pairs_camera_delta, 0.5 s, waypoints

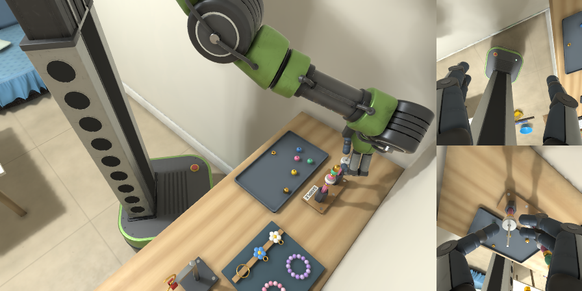R 325 39 687, 1 58 82, -12 81 -57, 29, tips 0 -24 129, 12 23 131, -12 23 131. L 30 -323 807, 5 65 76, 30 72 -63, 126, tips 0 75 145, 12 -74 147, -12 -74 147. Base. Camera 669, -3 -64 -77

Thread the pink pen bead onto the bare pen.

R: position x=-13 y=-37 z=-25 rotation rx=-1.8 ry=+13.8 rz=+4.0 grip=+1 thumb thumb_x=+0 thumb_y=+0 thumb_z=+0 index index_x=+0 index_y=+0 index_z=+0 middle middle_x=+0 middle_y=+0 middle_z=+0 | L: position x=+0 y=+0 z=+0 | base forward=+0 left=+0 turn_left=+0.0
